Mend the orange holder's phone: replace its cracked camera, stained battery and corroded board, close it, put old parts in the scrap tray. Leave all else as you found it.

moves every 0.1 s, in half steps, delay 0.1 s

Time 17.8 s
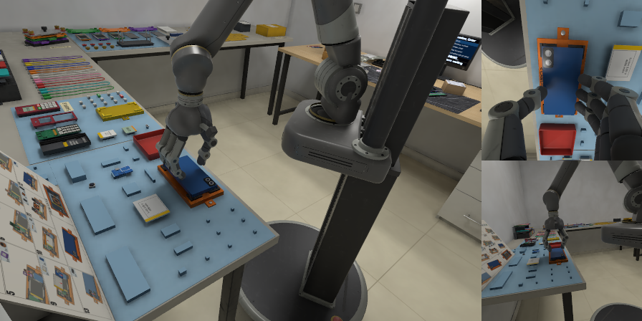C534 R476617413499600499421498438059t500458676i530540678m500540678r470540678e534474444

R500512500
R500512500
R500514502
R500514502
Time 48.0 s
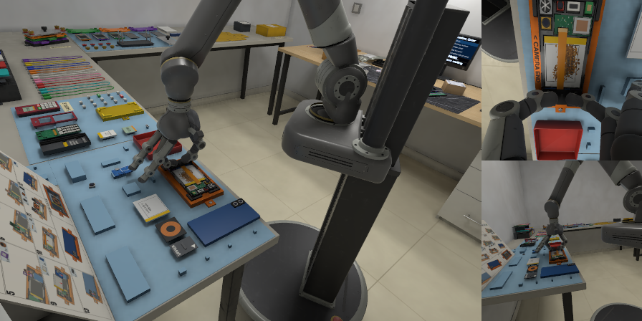C534 R467626425499600499422498438012t500482658i530623659m500516660r470625657e524479448

Rt500504500m500495500
Rt500504500m500495500
Rm500495500
Rt500503500m500495500
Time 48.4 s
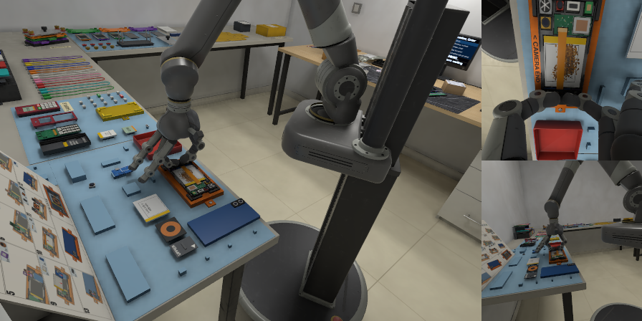C534 R467626425499600499422498438001t500486657i530622659m500510660r470625657e524479448

Rt500503500
Rt500504500m500501500
Rm500501500
Rt500505497i500501499m500489494r500497503
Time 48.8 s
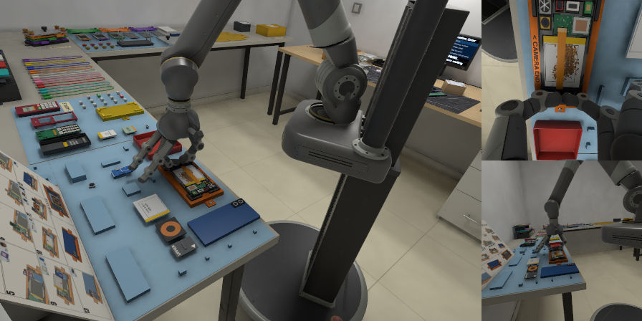C534 R467626425499600499422498438000t500489658i530622659m500510660r470625657e524479448

Rt500511492i500497502m500477485r500493506
Rt500516488i500494505m500469477r500493506
R500502500i500492506r500492506
R500500500496500497500t500517487i500494504r500492506
